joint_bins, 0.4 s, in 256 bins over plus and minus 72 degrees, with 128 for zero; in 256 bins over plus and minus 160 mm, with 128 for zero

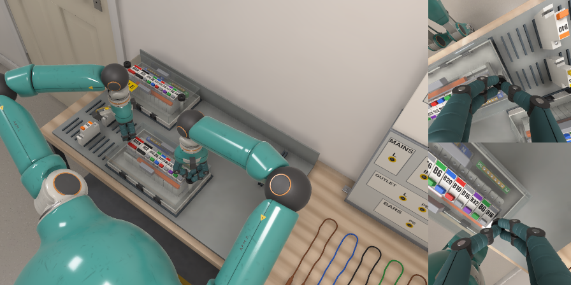R joints 150 31 -96 96 121 -75 131, 400 92 112, 1 0 -100, 74 -67 1, 0, tips 0 -6 143, 12 5 145, -12 7 145. L joints 95 110 -50 127 -68 91 111, 379 342 112, 1 -1 -100, 42 91 0, 3, tips 0 11 145, 12 -9 146, -12 -10 146. Torso joints 355. Base. Camera -75 -328 1126, 48 35 -80, 65 -76 6

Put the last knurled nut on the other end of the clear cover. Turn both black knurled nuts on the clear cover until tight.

132 127 122 128 132 132 164 0 128 127 129 128 129 129 128 129 129 125 127 131 127 128 129 39 9 128 128 128 128 127 129 128 128 128 128 128 128 128
